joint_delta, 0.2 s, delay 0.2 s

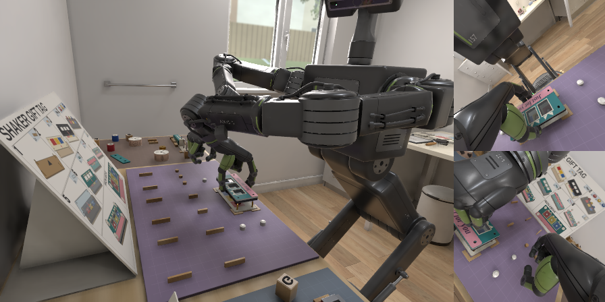R joints 109 53 -120 130 -129 54 -108, 430 -156 56, 1 0 -100, 94 34 1, 9, tips 17 30 106, 18 64 107, 6 44 74, -10 40 66, -22 39 59. L joints 87 9 -95 75 122 -99 -114, 392 3 47, 1 -1 -100, 100 -1 1, 55, tips 15 -11 124, 24 -81 125, 6 -81 125, -10 -42 56, -22 -42 51. Torso joints 332. Base. Camera 683 567 345, -40 -86 -31, -91 40 5

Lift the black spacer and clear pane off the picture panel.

R500500500500500500500507t500495500i499505500m500500500r500501499l500500500 L500514502510499496497485t501481498i499510499m500508498r500500500l501500501 B500500500
